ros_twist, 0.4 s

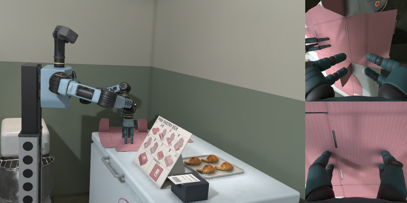R 474 -75 14, 1 0 -100, -3 100 0, 112, tips 19 -66 131, 19 66 131, -19 66 131, -19 -66 131. L 482 206 90, -2 -47 -88, 5 88 -48, 37, tips 19 27 111, 19 -26 111, -19 -26 111, -19 26 110. Base. Camera 218 -2079 612, 19 97 -17, 98 -18 6

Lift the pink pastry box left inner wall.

right_twist: {linear: {x: 0.000, y: 0.001, z: 0.000}, angular: {x: 0.00, y: 0.00, z: 0.00}}
right_gripper: {position: 0.101}
right_thumb: {thumb_x: -0.003, thumb_y: 0.001, thumb_z: 0.002}
right_index: {index_x: 0.000, index_y: -0.003, index_z: 0.000}
right_middle: {middle_x: 0.000, middle_y: 0.000, middle_z: 0.000}
right_ring: {ring_x: 0.000, ring_y: 0.000, ring_z: 0.000}
left_twist: {linear: {x: -0.039, y: 0.097, z: -0.052}, angular: {x: -0.08, y: 0.01, z: -0.14}}
left_gripper: {position: 0.037}
left_thumb: {thumb_x: 0.000, thumb_y: 0.000, thumb_z: 0.000}
left_index: {index_x: 0.000, index_y: 0.000, index_z: 0.000}
left_middle: {middle_x: 0.000, middle_y: 0.000, middle_z: 0.000}
left_ring: {ring_x: 0.000, ring_y: 0.000, ring_z: 0.000}
cmd_vel: {linear: {x: 0.000, y: 0.000}, angular: {z: 0.000}}
